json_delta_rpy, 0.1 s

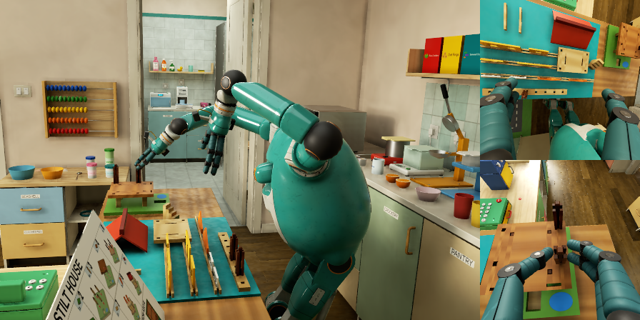R 658 -214 159, 70 7 -72, 13 -99 3, 20, tips 0 -19 145, 12 19 146, -12 19 146. L 366 318 316, 30 -23 -92, 16 -94 29, 126, tips 0 75 145, 12 -73 147, -12 -73 147. Base. Camera 340 1560 578, -6 -98 -21, -100 5 3

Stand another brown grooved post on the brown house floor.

{"right": {"position": {"x": -3.1, "y": 3.7, "z": 18.1}, "rotation": {"roll": 0.0, "pitch": 0.0, "yaw": 1.0}, "grip": 0.36, "thumb": {"thumb_x": 0.0, "thumb_y": -6.0, "thumb_z": 0.0}, "index": {"index_x": 0.0, "index_y": 5.4, "index_z": 0.0}, "middle": {"middle_x": 0.0, "middle_y": 5.0, "middle_z": 0.0}}}
